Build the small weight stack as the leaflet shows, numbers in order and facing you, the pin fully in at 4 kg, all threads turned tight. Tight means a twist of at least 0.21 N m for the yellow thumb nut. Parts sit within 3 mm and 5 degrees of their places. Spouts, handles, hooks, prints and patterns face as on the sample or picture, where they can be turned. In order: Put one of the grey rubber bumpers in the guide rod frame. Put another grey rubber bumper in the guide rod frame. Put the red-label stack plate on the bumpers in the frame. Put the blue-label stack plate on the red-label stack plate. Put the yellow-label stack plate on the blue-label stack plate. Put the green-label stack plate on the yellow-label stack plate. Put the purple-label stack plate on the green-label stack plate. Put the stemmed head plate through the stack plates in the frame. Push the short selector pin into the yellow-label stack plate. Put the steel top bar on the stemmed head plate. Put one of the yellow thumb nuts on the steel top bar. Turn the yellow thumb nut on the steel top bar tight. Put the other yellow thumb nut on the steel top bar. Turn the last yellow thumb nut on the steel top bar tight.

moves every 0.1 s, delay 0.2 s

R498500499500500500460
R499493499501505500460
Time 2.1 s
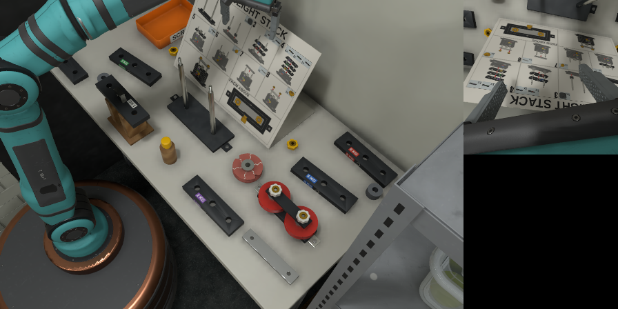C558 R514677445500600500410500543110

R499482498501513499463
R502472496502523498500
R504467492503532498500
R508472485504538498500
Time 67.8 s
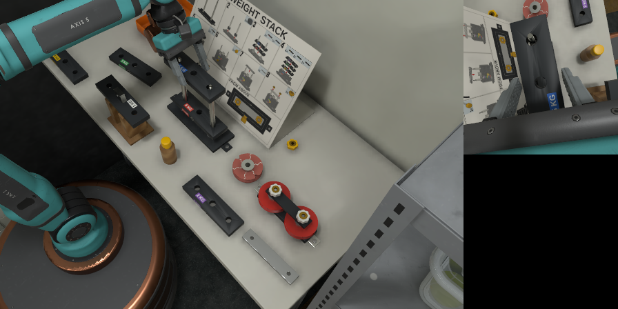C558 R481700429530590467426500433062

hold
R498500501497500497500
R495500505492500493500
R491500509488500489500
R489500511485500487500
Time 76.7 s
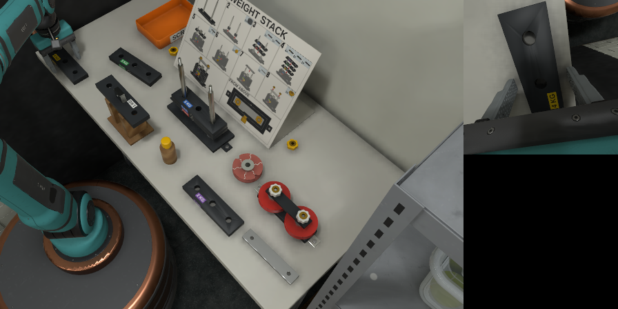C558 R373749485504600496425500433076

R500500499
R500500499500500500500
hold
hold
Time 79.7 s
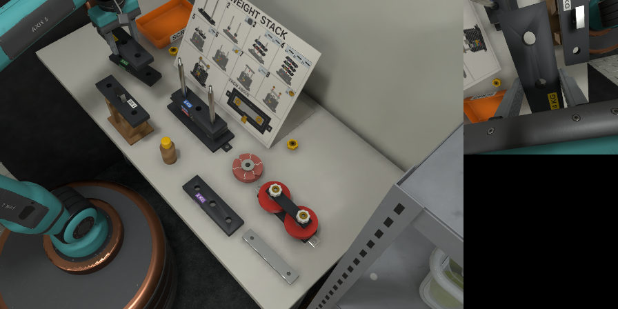C558 R439696450503600496425500434052

R555469470
R555469470
R555471470
R556478469
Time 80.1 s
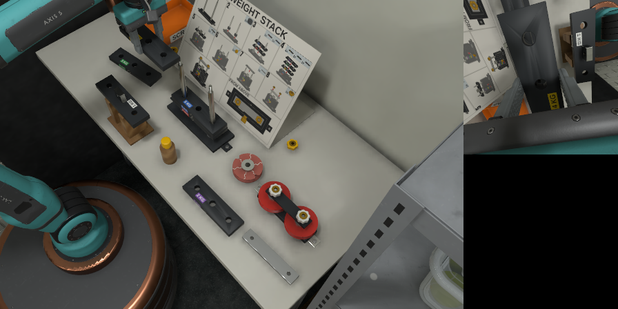C558 R458686441503600497425500434052

R555490469
R546511474
R534529481
R518535489
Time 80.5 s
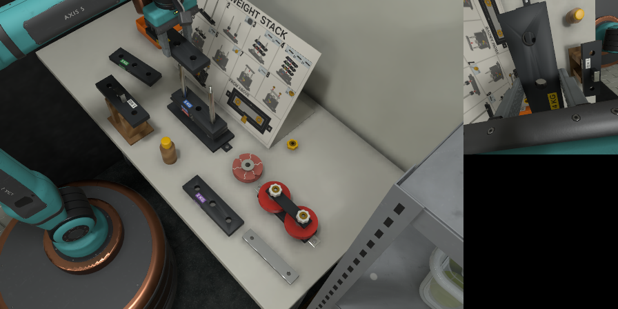C558 R476681431503600497425500434052

R508530494
R501517497
R500507499
hold
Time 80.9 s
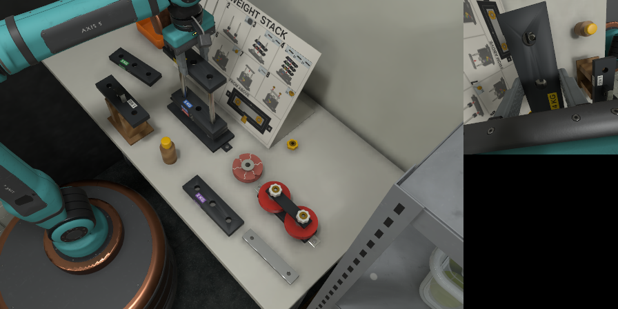C558 R481692428503600496425500434052

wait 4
R498497500
hold
hold
R497505500
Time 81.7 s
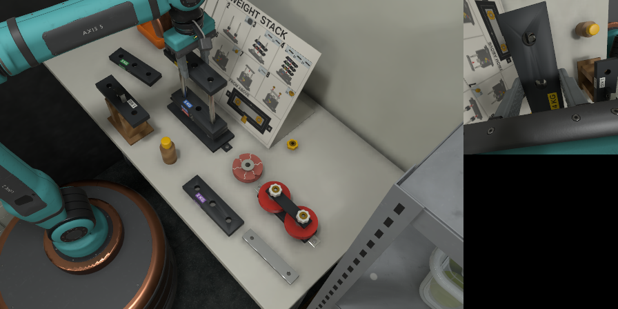C558 R481693429503600496425500434052

R497512500
R496517501
R496516501
R497512501
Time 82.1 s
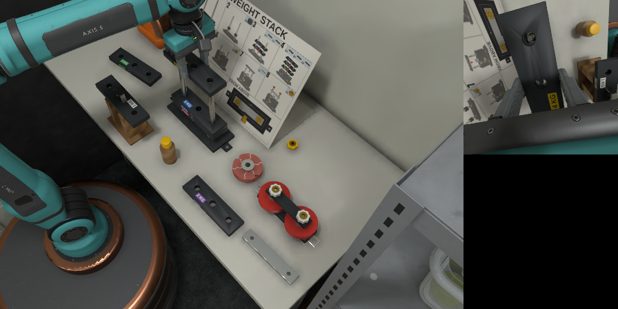C558 R481696429503600496425500434052

R498509501
hold
R498501500
hold
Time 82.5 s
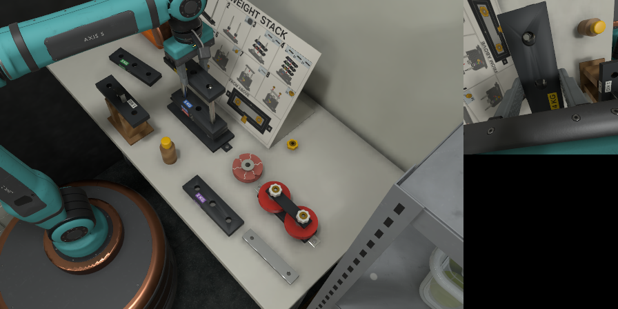C558 R480701429503600496425500434052

hold
hold
R500502500500500500510
hold
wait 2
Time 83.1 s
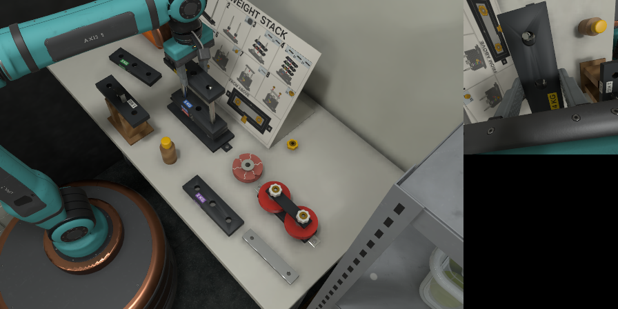C558 R480701429503600496425500434062

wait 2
R499501499499500499500
R498500501495500495500
R496500502490500490500
R494499504484500486500
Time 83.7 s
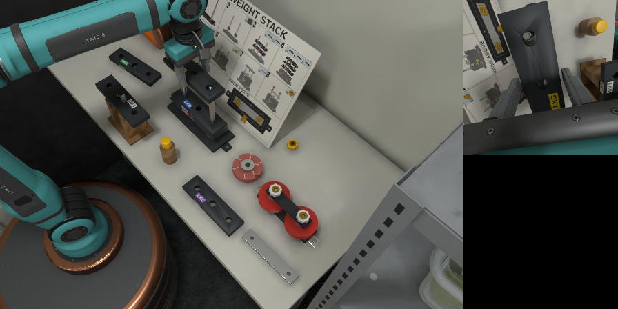C558 R480702430504600496425500434062

R493499505481500483500
R493499506479500482500
R493498506479499481500
R493498506479499481500
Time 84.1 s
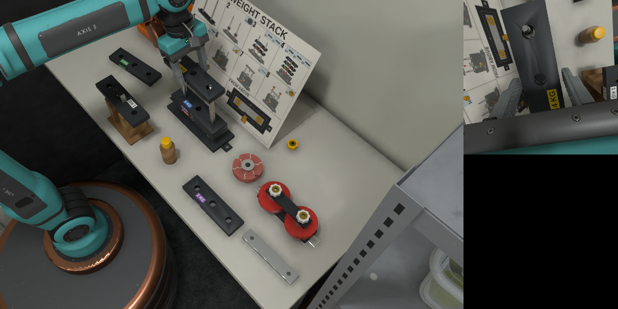C558 R479701431519596478425500434062

R493497506479500481500
R493497506481500483500
R494497506483500485500
R496498503489500490500
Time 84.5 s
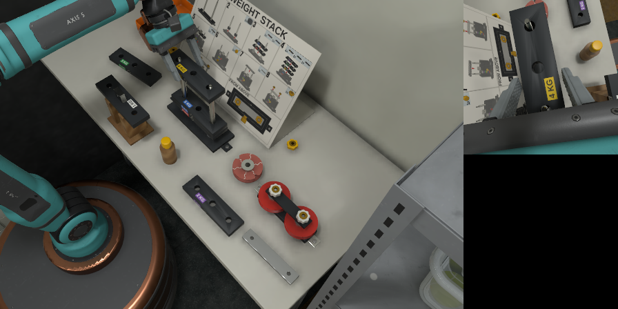C558 R477700433539581456425500434062

hold
R499500499
hold
hold
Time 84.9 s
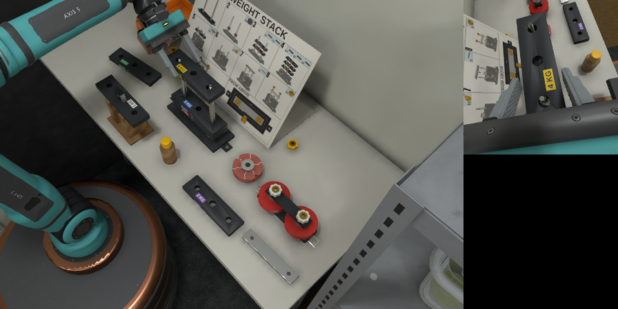C558 R475700435548569447425501434062

hold
hold
R500502499
hold
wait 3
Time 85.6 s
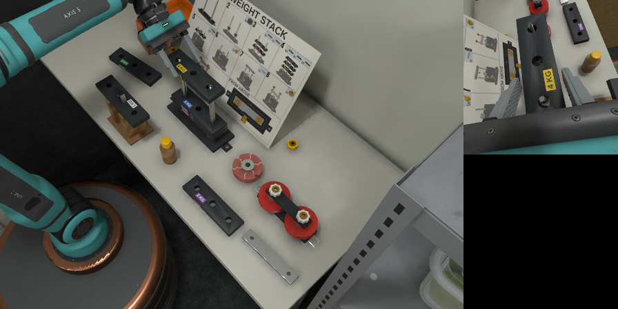C558 R476700435548570447425500434062

R499500498500500500474
hold
R499500498499500500500
R500499498
R500499498499500499500
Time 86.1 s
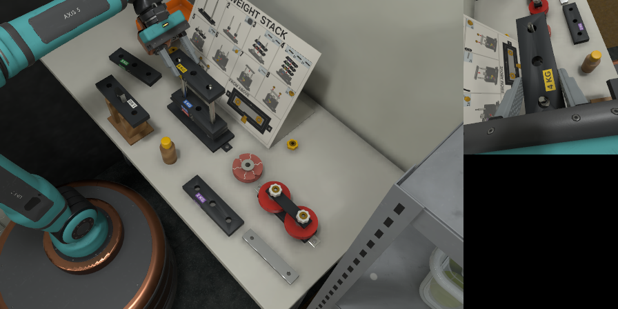C558 R476700434548570446425500433052

R501499498
hold
hold
hold
hold
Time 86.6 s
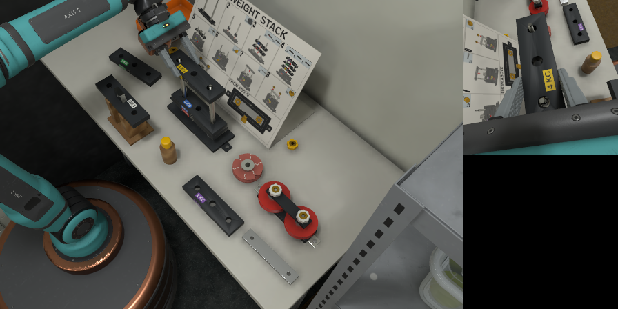C558 R476700434548570447425500434052

hold
R499501499
R499506499498500499500
R499516499
R499525500
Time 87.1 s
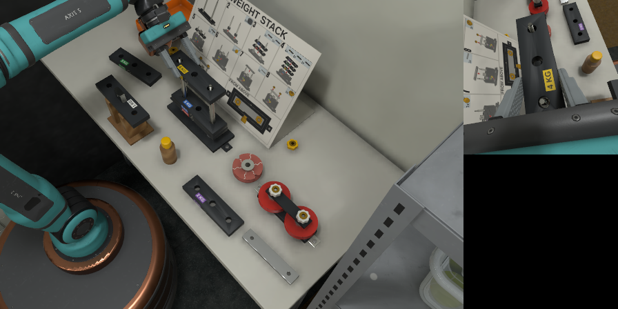C558 R476701434548570447425500433052

R499535500
R499542499
R499546499
R499546499
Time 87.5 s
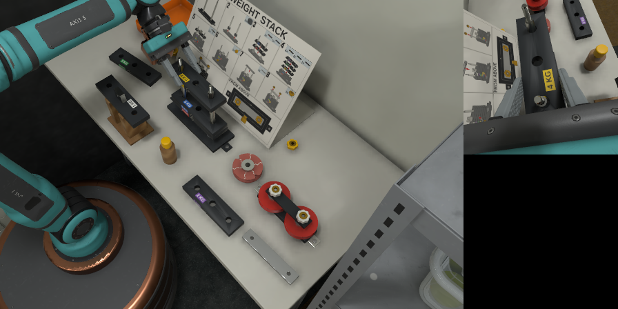C558 R476712434548569446425500433052

R498539500
R498531500
R498521500
R499514500
